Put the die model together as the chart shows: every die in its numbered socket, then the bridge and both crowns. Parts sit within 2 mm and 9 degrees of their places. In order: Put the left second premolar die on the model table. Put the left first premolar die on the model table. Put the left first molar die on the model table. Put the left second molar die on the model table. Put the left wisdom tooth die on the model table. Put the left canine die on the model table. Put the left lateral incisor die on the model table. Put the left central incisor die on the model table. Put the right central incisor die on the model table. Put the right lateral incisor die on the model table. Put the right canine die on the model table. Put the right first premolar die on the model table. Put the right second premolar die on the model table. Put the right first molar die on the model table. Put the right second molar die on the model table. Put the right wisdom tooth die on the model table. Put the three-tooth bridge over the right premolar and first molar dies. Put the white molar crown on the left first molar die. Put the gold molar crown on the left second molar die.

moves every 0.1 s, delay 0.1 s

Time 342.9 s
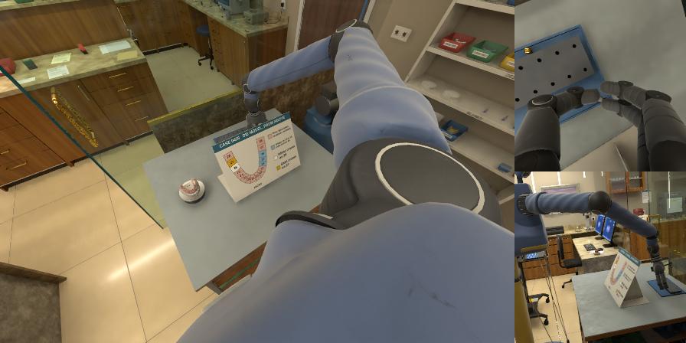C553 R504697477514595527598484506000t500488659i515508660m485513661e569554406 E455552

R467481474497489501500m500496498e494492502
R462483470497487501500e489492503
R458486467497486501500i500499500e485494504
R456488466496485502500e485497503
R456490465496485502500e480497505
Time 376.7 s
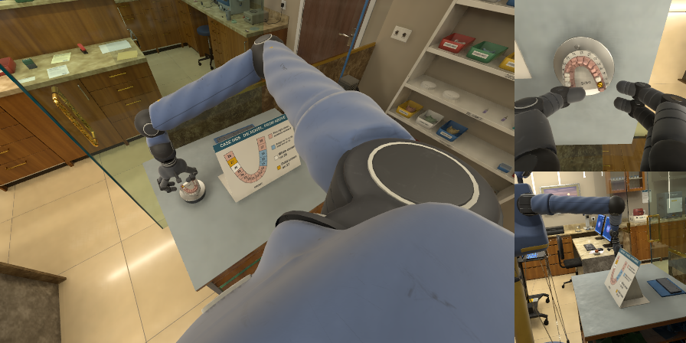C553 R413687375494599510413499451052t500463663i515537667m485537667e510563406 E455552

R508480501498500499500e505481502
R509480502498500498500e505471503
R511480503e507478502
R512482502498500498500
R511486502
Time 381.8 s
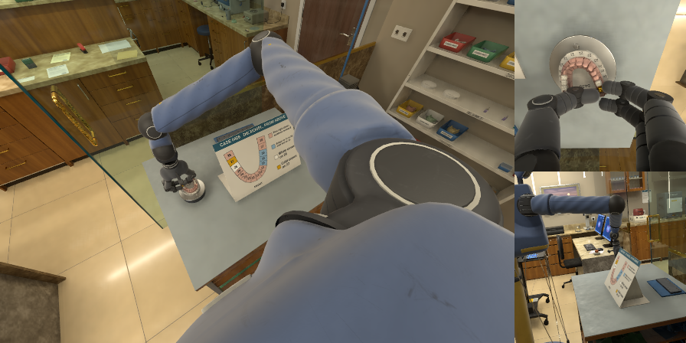C553 R413691375493599509415499448001t500487659i515512661m485509660e509561406 E455552

Rt500503498i500497498m500498499
Rt500503499i500497499
hold
hold
R500498499500498500500i500496498
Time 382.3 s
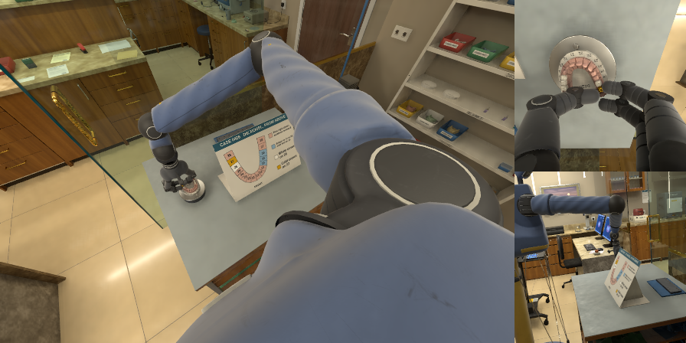C553 R413691375493599509415499448000t500487658i515512661m485508659e509561406 E455552

R500498499500497500500
R500498498500496500500
R500499498501496500500
hold
R500499499500499500500
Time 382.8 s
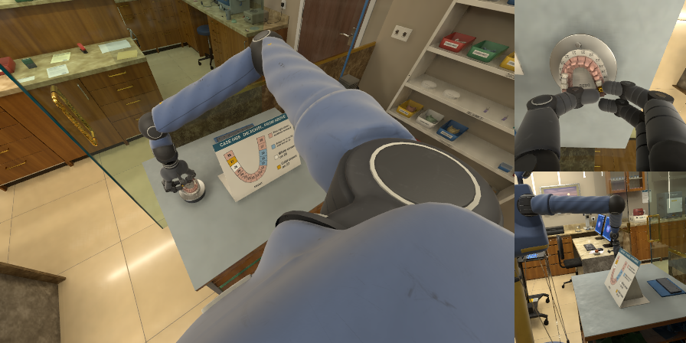C553 R413691375492599509418499443000t500488659i515512661m485508659e509561406 E455552

hold
R500498498
R500498498
hold
hold
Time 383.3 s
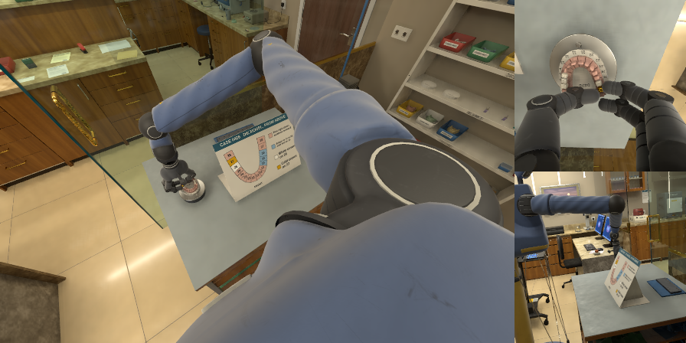C553 R413691375492599509418499443000t500488659i515512661m485508659e509561406 E455552

Rt500502499i500497498
Rt500501500i500499500
Rt500499500i500501500m500501500
Rt500498500i500503500m500503500
Rt500496500i500504500m500504500
Rt500495500i500504500m500506501
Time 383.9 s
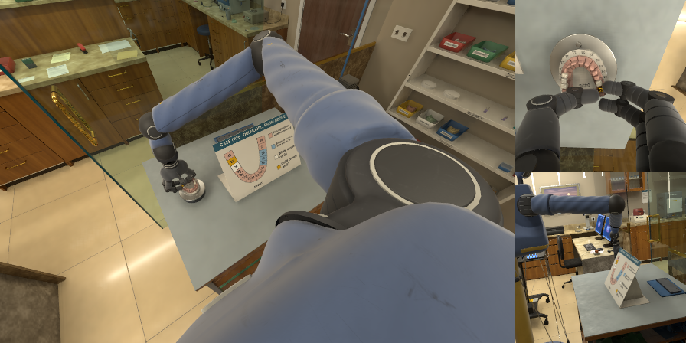C553 R413691375492599509418499443002t500487659i515513661m485509659e509561406 E455552

Rm500506501
hold
hold
hold
R500495499t500497500i500503499m500504500
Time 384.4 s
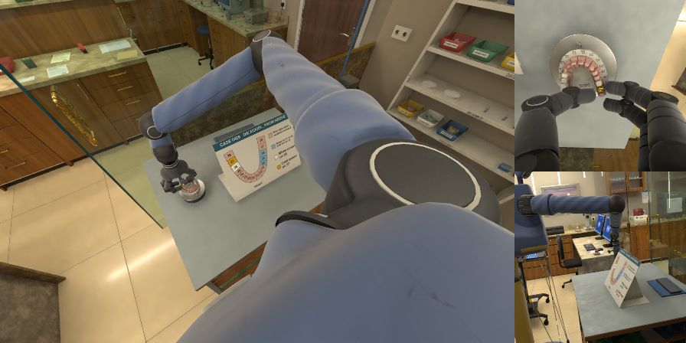C553 R413691375492599509418499443012t500482659i515517661m485516660e509561406 E455552

R500490499t500489500i500512499m500512500
R500485498t500481502i500519502m500520503e502489501
R500482498t500481508i500520508m500519508e502488501
R502480499500500499500t500486508i500513508m500513508
R504481500499500498500t500493506i500507506m500507506
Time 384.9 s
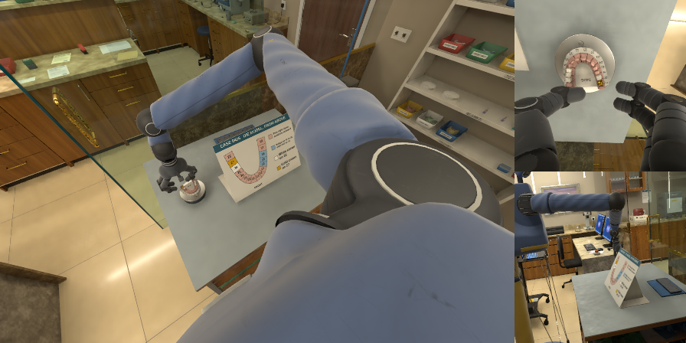C552 R413686375493599509418499443055t500461665i515538667m485538667e510558407 E455552

R507479502498500498500
R510480502t500498502
R512480502498500498500t500499500
R512481502t500500499
R510484502499500498500t500501499
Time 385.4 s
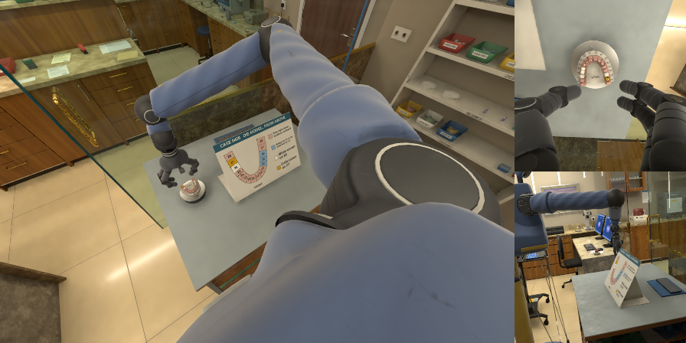C553 R418676376495600506418499443061t500457668i515541669m485541669e514553408 E455552

R509489501499500499500
R505493500499500499500
R503495499
R501497499
R501498499
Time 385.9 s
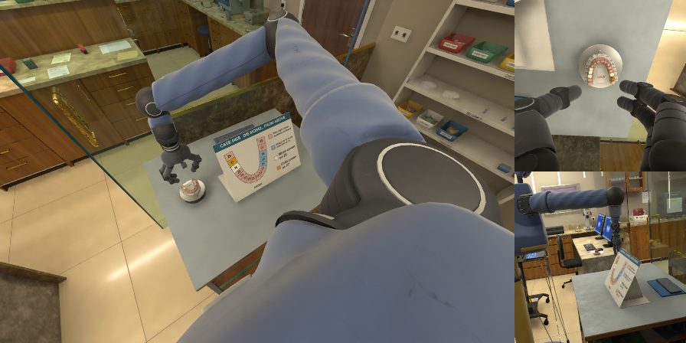C553 R421672377496600505418500443060t500458668i515541669m485541669e519551408 E455552

hold
hold
hold
hold
hold
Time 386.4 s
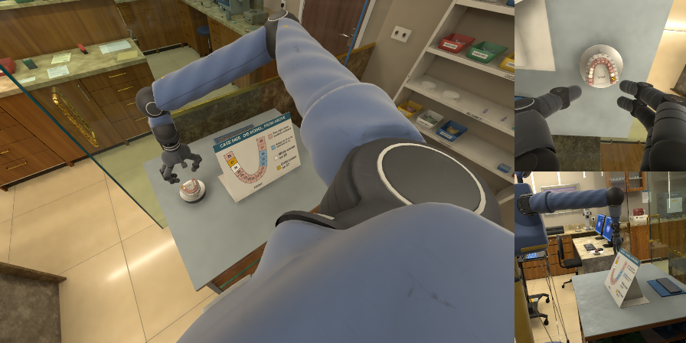C553 R421672377496600505418500443060t500458668i515541669m485541669e519551408 E455552

hold
hold
hold
hold
hold
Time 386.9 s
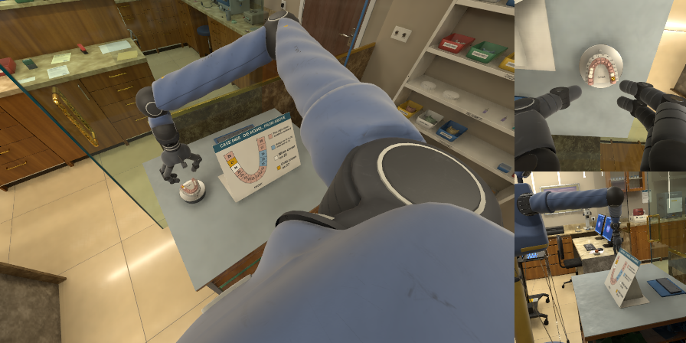C553 R421672377496600505418500443060t500458668i515541669m485541669e519551408 E455552

done
